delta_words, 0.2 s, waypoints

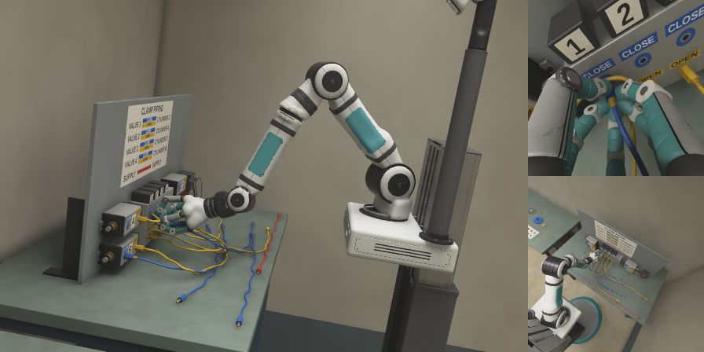R -235 464 1533, -89 42 17, 44 90 7, 6, tips 0 -21 143, 10 -3 144, 5 5 143, -4 4 142, -9 -1 144. Base. Camera 565, 3 19 98, 99 -15 0

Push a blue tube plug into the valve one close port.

R left 8 up 1 away 1 tipaway 0 open 18t500525483i463513463m478472466r521473468l537509464
